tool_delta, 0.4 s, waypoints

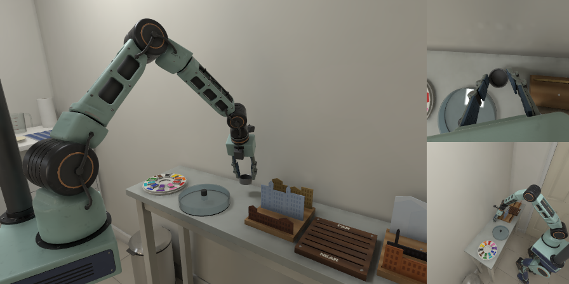R 110 410 946, 14 90 41, 95 -1 -33, 50. Base. Camera 504, -1 28 96, 100 4 0

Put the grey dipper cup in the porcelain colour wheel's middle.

R503339493503499495495 B500500500
